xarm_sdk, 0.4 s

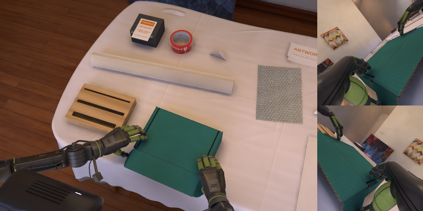R 453 -184 71, 48 28 -83, 71 42 56, 85, tips 15 -4 124, 21 97 125, 4 97 126, -13 97 122, -27 97 106. L 475 80 71, 43 -37 -82, -63 53 -57, 86, tips 15 4 124, 20 -96 126, 3 -96 125, -13 -97 122, -28 -98 106. Base. Camera -55 -309 1353, 47 24 -85, 36 -93 -7
right.set_servo_cartesian([452.6, -183.6, 70.6, 146.1, 0.0, 120.5])
right.set_gripper_position(757)
right.move_thumb(14.9, -3.6, 123.7)
right.move_index(21.1, 97.1, 124.9)
right.move_middle(4.1, 96.6, 125.5)
right.move_ring(-12.8, 97.5, 121.8)
right.move_little(-27.3, 96.5, 106.3)
left.set_servo_cartesian([474.6, 80.0, 70.9, -145.5, -0.4, -130.2])
left.set_gripper_position(758)
left.move_thumb(15.1, 4.1, 124.4)
left.move_index(20.5, -96.5, 125.5)
left.move_middle(3.5, -96.5, 125.0)
left.move_ring(-12.6, -97.5, 121.7)
left.move_little(-27.9, -97.9, 105.7)
base.move(0.0, 0.0, 0.0)

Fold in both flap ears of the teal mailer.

right.set_servo_cartesian([452.7, -181.6, 72.4, 149.0, 0.0, 120.5])
right.set_gripper_position(755)
right.move_thumb(15.2, -3.7, 124.4)
right.move_index(20.3, 96.9, 125.3)
right.move_middle(4.3, 96.3, 125.5)
right.move_ring(-12.8, 97.6, 121.8)
right.move_little(-27.6, 97.9, 105.5)
left.set_servo_cartesian([474.4, 77.4, 72.5, -148.5, -0.4, -130.1])
left.set_gripper_position(750)
left.move_thumb(15.4, 3.0, 124.4)
left.move_middle(3.4, -96.5, 124.9)
left.move_ring(-12.6, -96.8, 121.7)
left.move_little(-27.8, -98.1, 105.8)
base.move(0.2, 0.1, 0.0)
